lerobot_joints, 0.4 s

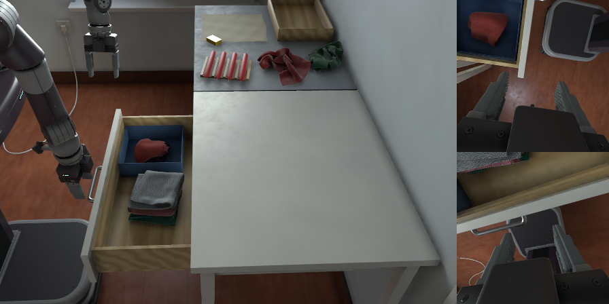R joints -6 17 49 108 62 7 -49, 327 -137 152, 3 12 -99, -13 -98 -12, 58. L joints 21 20 14 121 24 36 -133, 343 244 275, -4 -28 -96, -100 3 4, 69. Torso joints 676. Base. Camera 670 -953 1015, 5 74 -67, 100 -5 2
{"right_j1.pos": -5.6, "right_j2.pos": 17.3, "right_j3.pos": 49.4, "right_j4.pos": 107.8, "right_j5.pos": 62.3, "right_j6.pos": 7.3, "right_j7.pos": -48.7, "right_grip.pos": 62, "left_j1.pos": 21.4, "left_j2.pos": 19.9, "left_j3.pos": 14.1, "left_j4.pos": 120.6, "left_j5.pos": 23.8, "left_j6.pos": 36.2, "left_j7.pos": -133.2, "left_grip.pos": 73, "t1.pos": 675.9, "forward.pos": 0.0, "left.pos": 0.0, "turn_left.pos": 0.0}

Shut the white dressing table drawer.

{"right_j1.pos": -5.6, "right_j2.pos": 17.2, "right_j3.pos": 49.6, "right_j4.pos": 107.9, "right_j5.pos": 62.3, "right_j6.pos": 7.3, "right_j7.pos": -48.8, "right_grip.pos": 62, "left_j1.pos": 21.4, "left_j2.pos": 19.7, "left_j3.pos": 14.2, "left_j4.pos": 120.8, "left_j5.pos": 23.8, "left_j6.pos": 36.2, "left_j7.pos": -133.2, "left_grip.pos": 73, "t1.pos": 675.8, "forward.pos": 0.4, "left.pos": 0.0, "turn_left.pos": 0.0}
